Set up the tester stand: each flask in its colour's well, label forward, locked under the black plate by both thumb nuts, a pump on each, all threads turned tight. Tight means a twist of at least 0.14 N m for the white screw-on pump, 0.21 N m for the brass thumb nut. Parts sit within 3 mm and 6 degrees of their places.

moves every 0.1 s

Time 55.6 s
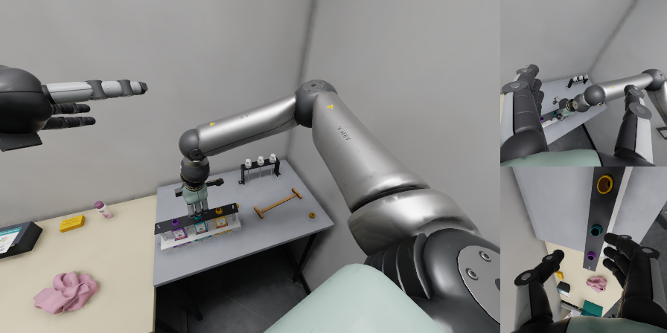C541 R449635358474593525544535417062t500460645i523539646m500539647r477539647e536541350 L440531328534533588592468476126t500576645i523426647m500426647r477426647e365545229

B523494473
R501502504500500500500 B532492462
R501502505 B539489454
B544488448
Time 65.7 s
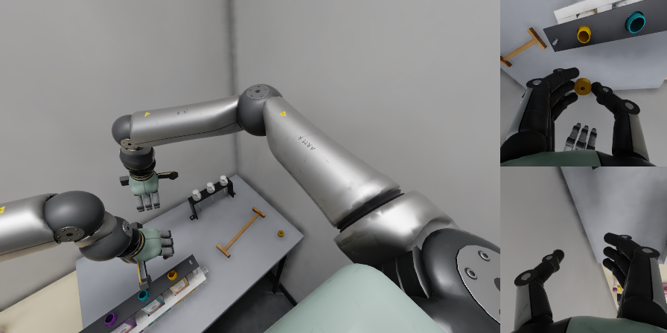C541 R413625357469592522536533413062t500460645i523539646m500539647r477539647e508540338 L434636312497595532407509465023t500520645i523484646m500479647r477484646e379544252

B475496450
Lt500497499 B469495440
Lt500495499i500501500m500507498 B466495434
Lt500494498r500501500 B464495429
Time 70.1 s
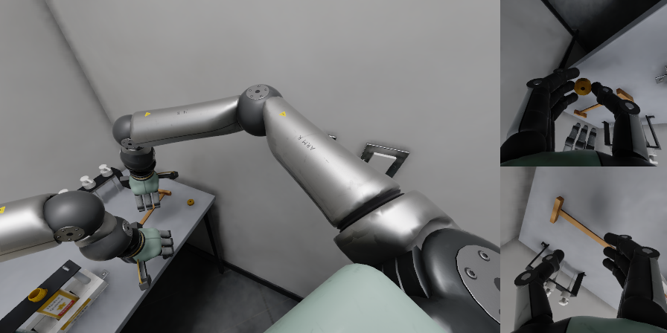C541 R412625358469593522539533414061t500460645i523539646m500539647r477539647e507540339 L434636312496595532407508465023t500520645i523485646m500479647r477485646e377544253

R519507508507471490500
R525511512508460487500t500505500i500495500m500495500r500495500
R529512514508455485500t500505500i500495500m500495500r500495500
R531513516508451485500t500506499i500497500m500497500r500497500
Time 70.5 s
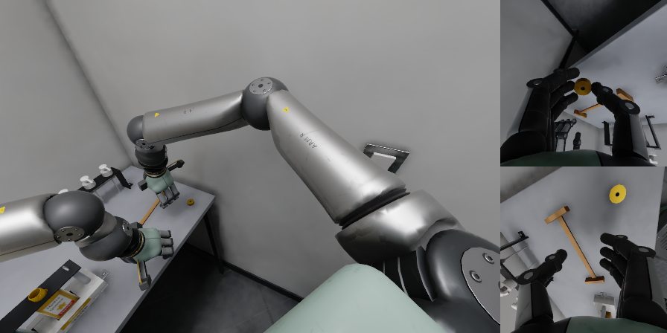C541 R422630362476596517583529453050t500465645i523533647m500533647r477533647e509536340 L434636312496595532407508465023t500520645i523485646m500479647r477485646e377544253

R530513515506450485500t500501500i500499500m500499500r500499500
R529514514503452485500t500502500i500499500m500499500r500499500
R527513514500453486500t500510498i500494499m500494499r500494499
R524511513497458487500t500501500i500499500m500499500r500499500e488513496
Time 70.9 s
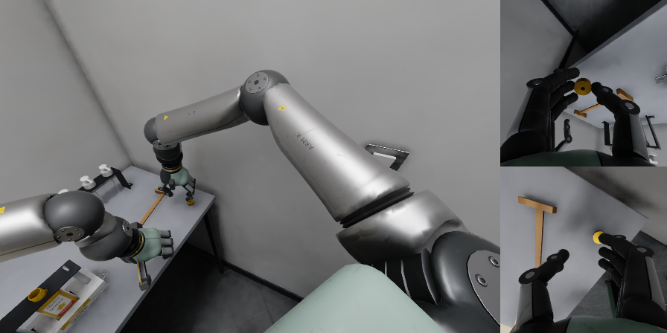C541 R435636369489599509597509523044t500469645i523530646m500531647r477530647e508533338 L433636312496595532407508465023t500520645i523485646m500479647r477485646e377544253

R520509510496464489500m500499500e485523497
R515508506495474492500i500501500e486520496
R510505503497484495500r500501500e487514495
R505502500499493498500
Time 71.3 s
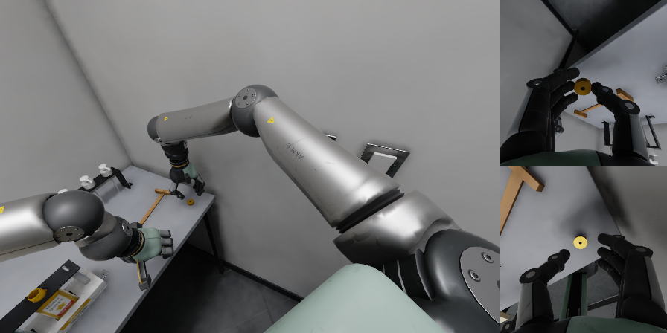C541 R442639372500600500580500560043t500469645i523530646m500529647r477530647e504540337 L434635312496595532407508465023t500520645i523485646m500479647r477485646e377544252

hold
R501499499500500500500
hold
hold
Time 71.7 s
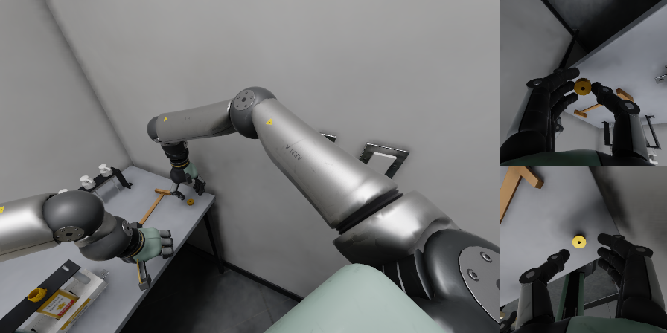C541 R442639373500600500579500561043t500469645i523529646m500529647r477530647e504541337 L434635312496595532407508465023t500520645i523485646m500479647r477485646e377544253

hold
R499512497t500502500i500498500m500498500r500497500
R496525495500499500500t500504499
R496529496t500515496i500493499m500492498r500492498
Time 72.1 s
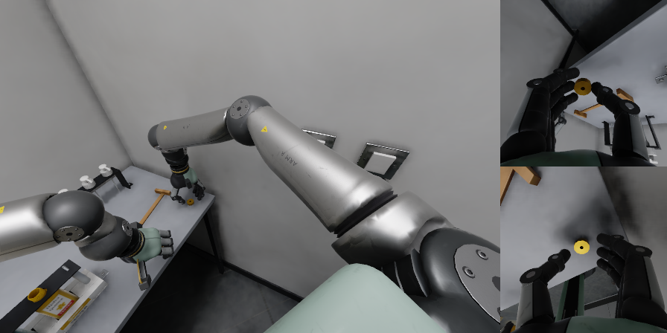C541 R440647372500600499579500561039t500471644i523528646m500528647r477528647e502544337 L433635312496595532407508465023t500520645i523485646m500479647r477485646e377544253

R499522498501500500500t500502500i500498500m500498500r500498500e493523497
R501512498t500502501i500496500m500496500r500496500e497517498
Rt500501502i500497501m500497501r500497501
Ri500497501r500496501
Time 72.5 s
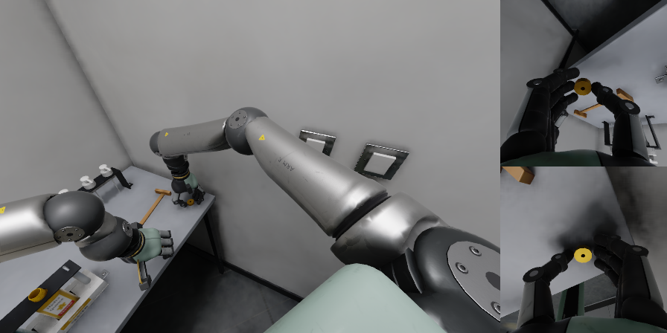C541 R440651372500600501579500561030t500476645i523524646m500523646r477523646e500550337 L433636312496595532407508465023t500520645i523485646m500479647r477485646e377544253

Rt500504500i500496500m500496500r500496500
Rt500505500i500495500m500495500r500495500
Ri500495500m500495500r500495500
R502501499t500505499i500498500m500498500r500498500
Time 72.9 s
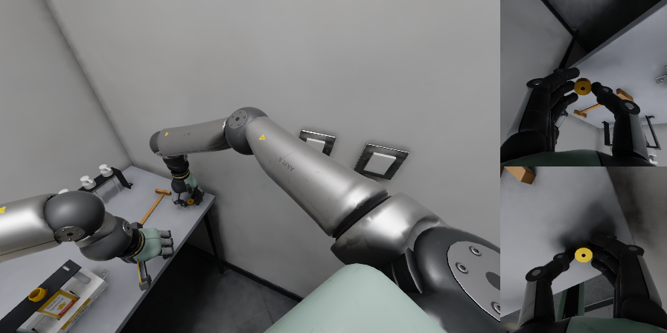C541 R440651372500600500579500561025t500478645i523519646m500520647r477518647e501550337 L434636312496595532407508465023t500520645i523485646m500479647r477485646e377544253

R502496499t500516494i500494498m500492498r500493498
R501490499t500525488i500489495m500487495r500489495
R498482497501500501500t500520491i500491497r500491496
R493476494502501503500t500515494i500494498m500481493r500494498
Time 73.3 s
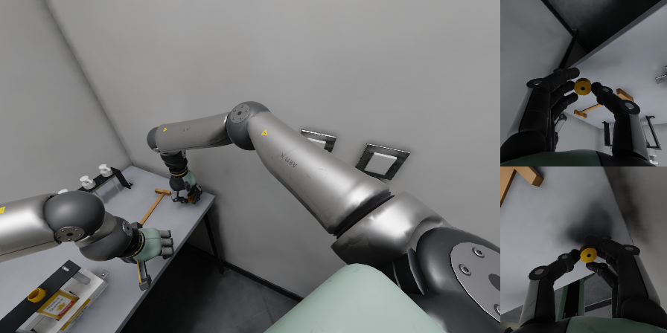C541 R439646371499600501579500561021t500487642i523510643m500526648r477509643e502547337 L434636312496595532407508465023t500520645i523485646m500479647r477485646e377544252

R481467488505502507500t500507498i500499501m500482495r500499501
R471460482507503511500t500505499i500501501m500483495r500501501
R465455479508503513500t500504499i500503501m500484496r500502501
R464456480508503513500t500503499i500503501m500486496r500503501
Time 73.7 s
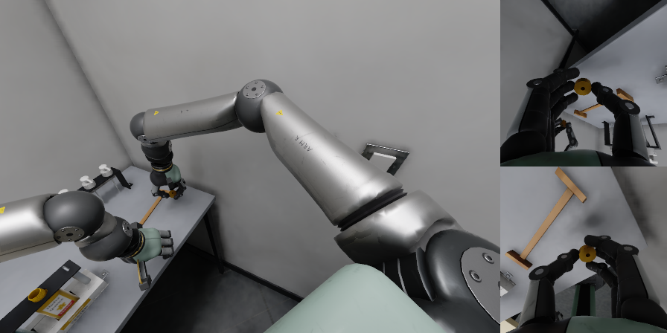C541 R427631365486598510581506558022t500485643i523510644m500525648r477509644e506538338 L434636312496595532407508465023t500520645i523485646m500479647r477485646e377544253

R466459481507503512500t500502500i500504502m500487497r500504502
R471464483506503511500t500501500i500504501m500489497r500504501
R478473487505502509500t500501500i500503501r500503501
R485481491503502506500t500501500i500503501m500491498r500503501
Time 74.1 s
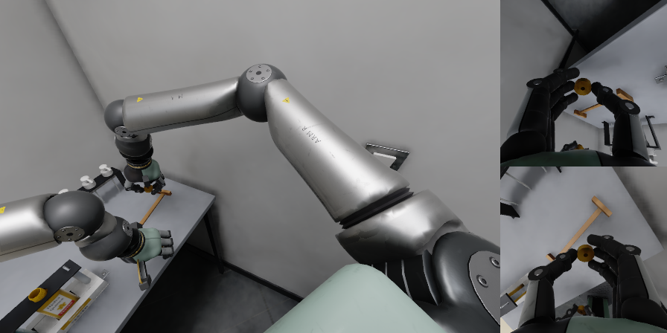C541 R413615358470593521582514556023t500482645i523515645m500522647r477514645e507531337 L434636312496595532407508465023t500520645i523485646m500479647r477485646e377544253

R493490495501501503500m500492498
R499496498t500502499m500491497
Rm500493498
Rm500494498r500501500
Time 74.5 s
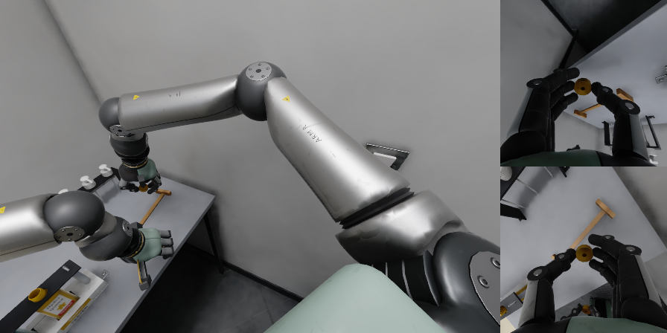C541 R412614357468592522582515555023t500480645i523516646m500521647r477515646e506530336 L434636312496595532407508465023t500520645i523485646m500479647r477485646e377544253

Rm500493498
Rt500505498m500492498r500500499
R501498499t500507498i500499500r500499500 L501498499
R501494499i500499499m500491497e499497500 L501494500e500495500
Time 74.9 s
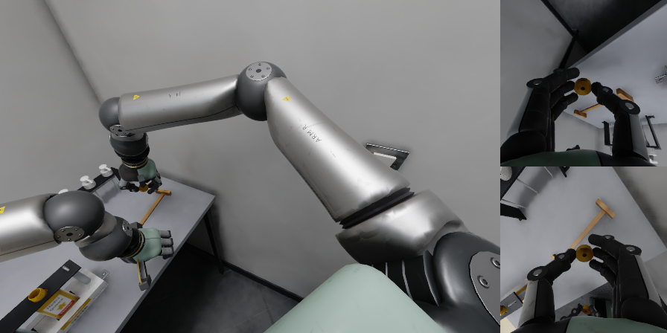C541 R412613357469592522582515555023t500480645i523516646m500521647r477515646e506530336 L434635312496595532407508465023t500520645i523485646m500479647r477485646e377544253

R501487499t500508497i500498499r500498499e499490500 L501488500e500489500
R502482499r500499499e499484500 L501482499e500483500
R502478499t500507498m500490497r500499500e499480500 L502478498e500479500
R502474499m500489497e499478499 L501473499e500477500
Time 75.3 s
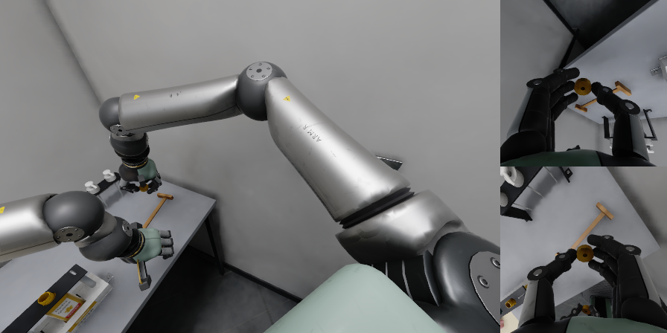C541 R412613357468592522582515555022t500481645i523514645m500521647r477514645e507531336 L434635312496595532407508465023t500520645i523485646m500479647r477485646e377545253

R501471499e499476499 L501471500e500476499
R501472499e499477499 L501473500e500476499
R501476500e499479499 L501476499e500478500
R501479500m500491497e499481500 L501479499e500481500
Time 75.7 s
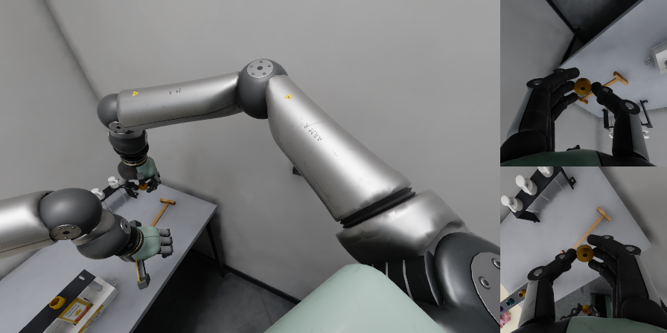C541 R412612357468592522582515555022t500481645i523514645m500521647r477514646e507530336 L434634312496595532407508465023t500520645i523485646m500479647r477485646e377544253

R501478499t500506498e498480500 L501478499e500480500
R501477499e499480500 L501478499e500479500
R501476499t500505499m500491498e499479500 L502477499e500478500
R502478499e499479500 L502477499e500479501
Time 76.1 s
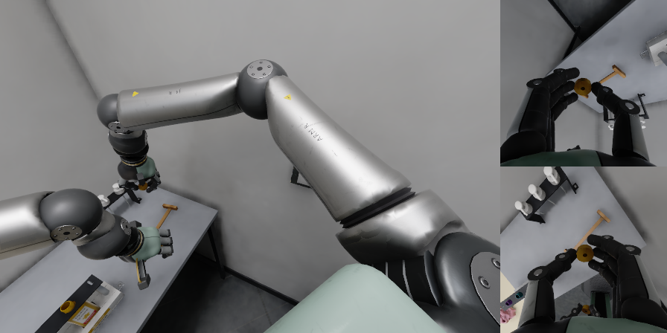C541 R412612357468592522582515555023t500481645i523514645m500521647r477514646e507530336 L434634312496595532407509465023t500520645i523485646m500479647r477485646e377544252

R502478499i500500501e499479499 L501477499e500479500
R501477499t500504498i500501500r500501500e499481499 L501478499e500480500
R501479499m500492497e498482500 L501480500e500482500
R501479499t500503499i500501500m500493498e498481500 L501479500e500481500
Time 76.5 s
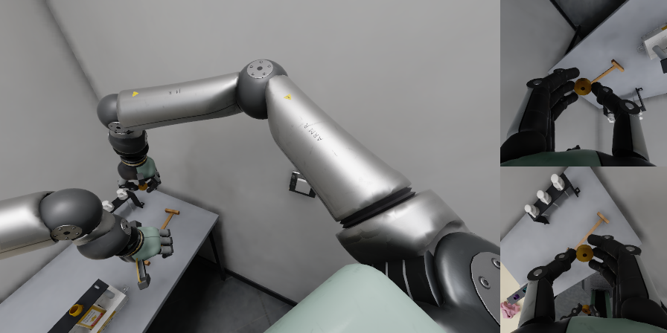C541 R412612357468592522582515555023t500480645i523515645m500521647r477514646e507530336 L434634312496595532407509465023t500520645i523485646m500479647r477485646e377544252

R501479499m500492497e498480500 L501478499e500480500
R501480499t500506498m500491497r500499500e498481500 L501480499e500481501
R502486499t500507498i500499500e498486500 L502486499e500486501
R502492499 L502492499e501491501
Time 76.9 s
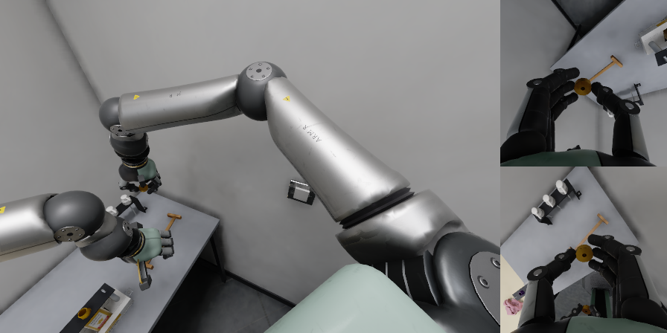C541 R412613357468592522582515555023t500480645i523515646m500520647r477514646e507530336 L434635312496595532407509465023t500520645i523485646m500479647r477485646e377544253

L501497499e500498500
Rt500506498m500492498
R501497500501500501500
Rt500505498i500501500r500501500
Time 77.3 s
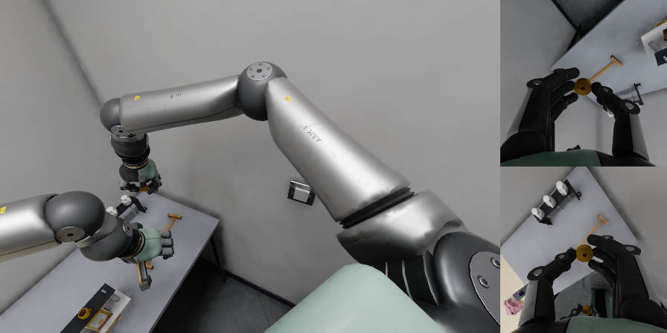C541 R412614357468592522582515556023t500480645i523514645m500521647r477514646e507530336 L434636312496595532407508465023t500520645i523485646m500479647r477485646e378544253

Rt500504499m500492498
B500500502
Rm500491497 B502500509
R501499499t500505498 B504501519
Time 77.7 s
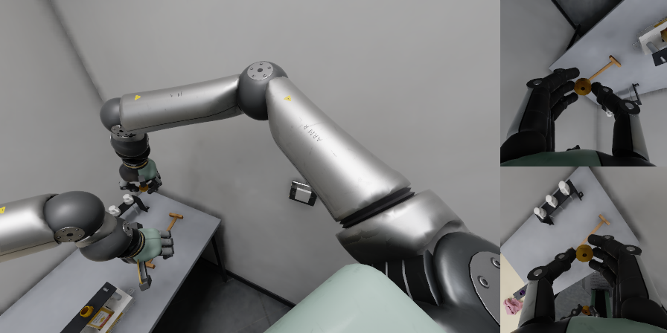C541 R412613357468592522582515556023t500480645i523515645m500521647r477514646e507530336 L433636312496595532407508465023t500520645i523485646m500479647r477485646e377544253

B506501530
B508502541
Rt500506498i500499500r500499500 B511502550
Rt500507498m500490497 B512502558
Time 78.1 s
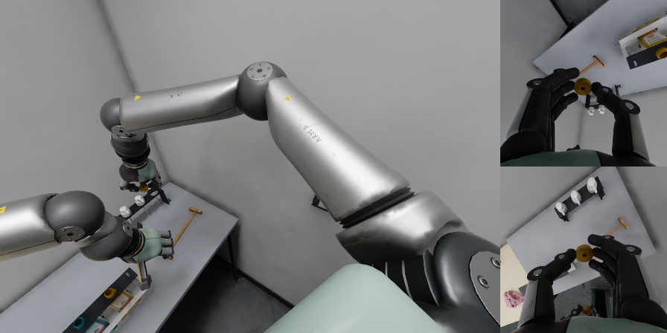C541 R412614357468592522582515556023t500480645i523515645m500521647r477514646e510530336 L433636312496595532407508465023t500520645i523485646m500479647r477485646e378544255

Rt500508498 B513503565
Rt500507498i500499500 B514504570
Rm500491498 B516504575
Rt500505499m500492498 B516503578
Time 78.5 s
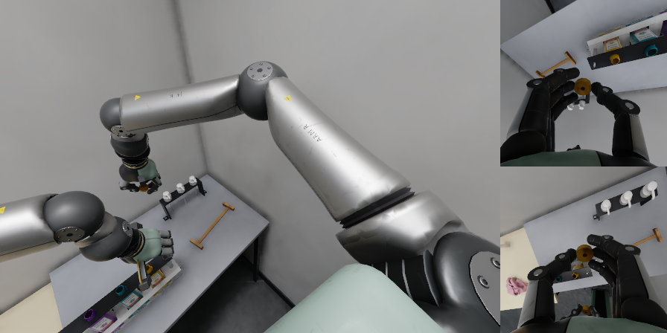C541 R412614357468592522582515556023t500481645i523514645m500521647r477514646e511530335 L434636312496595532407508465023t500520645i523485646m500479647r477485646e379544256

Ri500501500r500501500 B516503580
Rt500504499 B515504577
R503498498500500500500t500503499i500502500m500493498 B516504577
Rr500501500 B515503573
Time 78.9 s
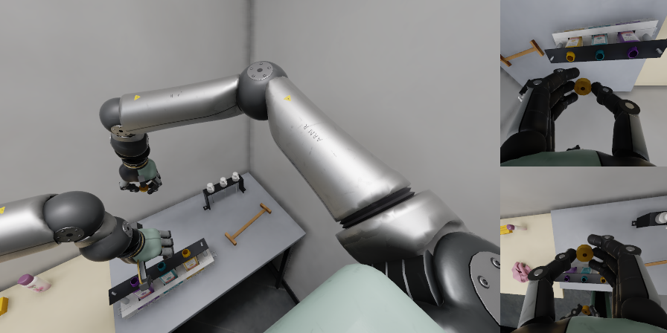C541 R412614357468592522582515556023t500480645i523515645m500521647r477514646e511530335 L434636312497595532407509465023t500520645i523485646m500479647r477485646e379544255

Rt500502499m500494498 B513503567
R502499499t500503499m500492498 B512503561
Rt500504498 B511502553
Rt500506498i500499500m500492497r500499500 B509502545
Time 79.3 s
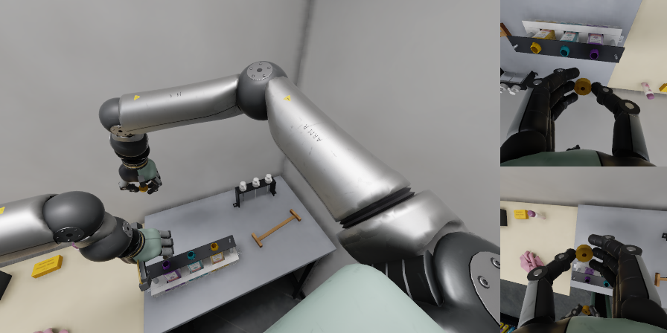C541 R412614357468592522582515556023t500480645i523516645m500520647r477515646e510530336 L434636312497595532407509465023t500520645i523485646m500479647r477485646e379544254

Rt500507498 B507502535
Rt500508498i500498500m500491497 B505501524
Rr500499500 B503500514
Rt500507498
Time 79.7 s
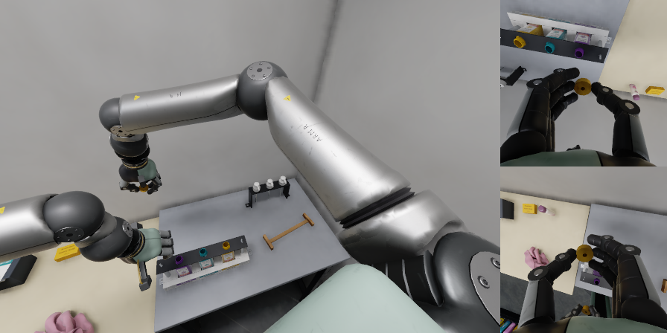C541 R412614357468592522582515556022t500481645i523514645m500521647r477514646e508530336 L434636312497595532407509465023t500520645i523485646m500479647r477485646e378544253

Rt500505498m500492498
Ri500501500r500501500
Rt500503499m500493498
Ri500502500
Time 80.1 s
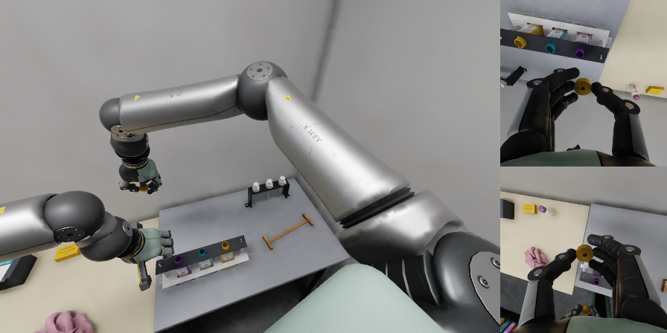C541 R412614357468592522582515556023t500481645i523515645m500521647r477514646e507530336 L434635312496595532407508465023t500520645i523485646m500479647r477485646e377544253

hold
Rm500491497
Rt500505498i500499500
Rt500506498r500499500
